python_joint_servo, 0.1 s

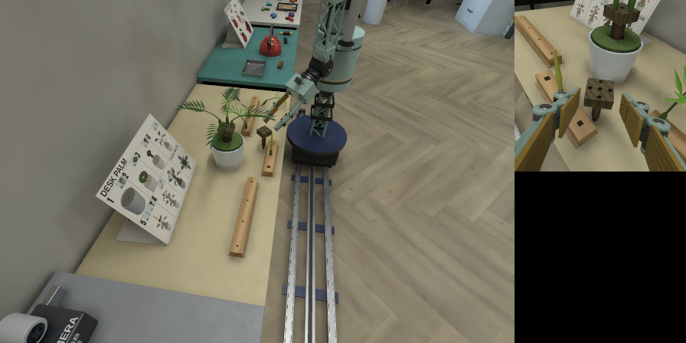R joints -81 58 129 -149 61 4, 305 762 858, 55 60 -58, 74 -67 0, 66. Torso joints 193. Base. Camera 219 1779 1583, 10 -68 -72, -99 -17 2
arm.servo_j([-1.413, 1.015, 2.244, -2.599, 1.056, 0.070])
arm.gripper.move(0.066)
torso.move(0.193)
base.move(0.000, 0.000, 0.000)

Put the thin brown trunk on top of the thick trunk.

arm.servo_j([-1.399, 1.031, 2.210, -2.613, 1.042, 0.055])
